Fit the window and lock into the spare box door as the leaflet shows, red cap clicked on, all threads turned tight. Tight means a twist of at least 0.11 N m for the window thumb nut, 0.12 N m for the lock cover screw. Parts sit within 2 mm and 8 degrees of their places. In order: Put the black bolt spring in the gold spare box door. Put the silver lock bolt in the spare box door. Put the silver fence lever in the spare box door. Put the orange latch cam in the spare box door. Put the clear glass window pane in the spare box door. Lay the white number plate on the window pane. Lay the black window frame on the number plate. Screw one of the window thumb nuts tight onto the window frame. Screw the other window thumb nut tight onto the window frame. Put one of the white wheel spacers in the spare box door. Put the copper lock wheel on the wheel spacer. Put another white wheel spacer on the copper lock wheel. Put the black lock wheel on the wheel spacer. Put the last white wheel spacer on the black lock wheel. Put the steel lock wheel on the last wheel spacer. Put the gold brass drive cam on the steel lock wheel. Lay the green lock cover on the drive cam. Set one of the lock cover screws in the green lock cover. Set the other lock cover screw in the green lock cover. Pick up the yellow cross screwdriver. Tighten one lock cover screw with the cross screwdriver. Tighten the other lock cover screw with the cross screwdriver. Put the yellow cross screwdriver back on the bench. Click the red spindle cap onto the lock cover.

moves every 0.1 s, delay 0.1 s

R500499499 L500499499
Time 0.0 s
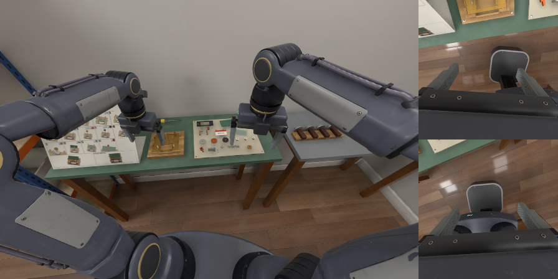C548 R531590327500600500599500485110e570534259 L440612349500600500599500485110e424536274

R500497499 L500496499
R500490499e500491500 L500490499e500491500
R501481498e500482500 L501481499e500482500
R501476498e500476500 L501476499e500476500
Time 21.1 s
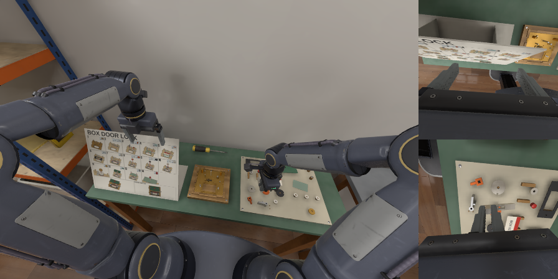C548 R551660326500600499510500600010e574542281 L440612349500600500599500485110e424536274

R468500509500534501500
R468499510501533501500
R467499510501533500500
R467499510500533500500
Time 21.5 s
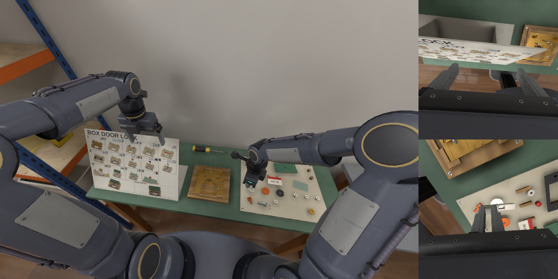C548 R540660330500600500550500587010e567542285 L440612349500600500599500485110e424536274

R468500509500533500500
R469500509500533500500
R468499510500533500500
R467499510500534501500
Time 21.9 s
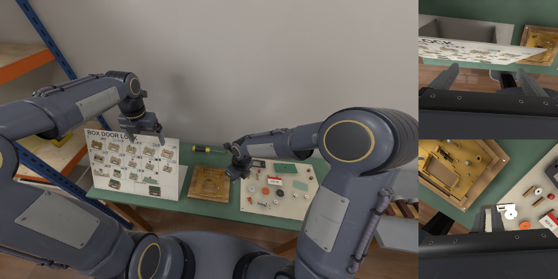C548 R525660335500600500587500550010e552544290 L440612349500600500599500485110e424536274

R467500510501534501500
R469503509501533500500
R472512508500529500500
R476520507500524500500
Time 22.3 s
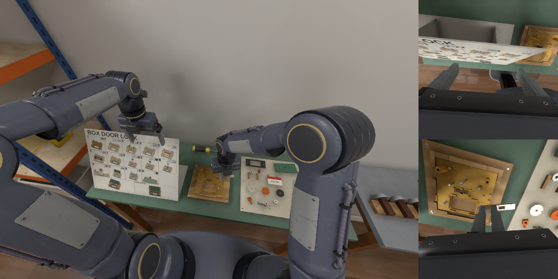C548 R511661339500600500600500505010e538547293 L440612349500600500599500485110e424536274

R486523504500515500500
R494520501501507500500
R500512499
hold
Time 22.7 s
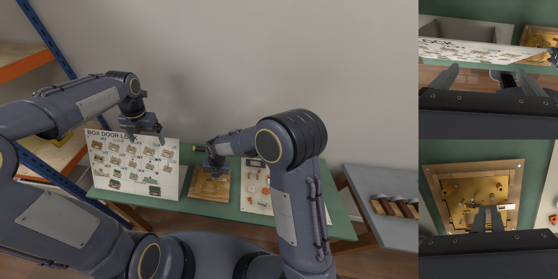C548 R506669341500600500599500486010e532551297 L440612349500600500599500485110e424536274

R501499499500500501500
hold
hold
hold
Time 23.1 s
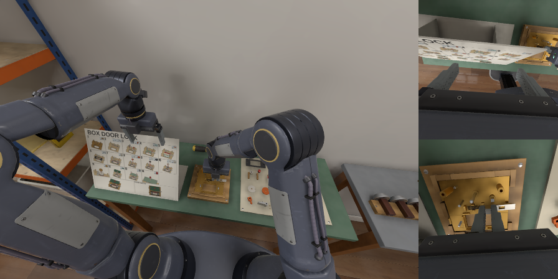C548 R506670341499600500599501486010e533551297 L440612349500600500599500485110e424536274

hold
hold
R502499499
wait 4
R501500498500501499500
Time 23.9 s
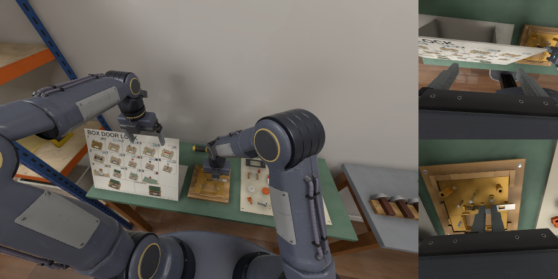C548 R507670341499600500599501486010e533551297 L440612349500600500599500485110e424536274

R501501497
R500501497500501500500
R500501498
R500501499
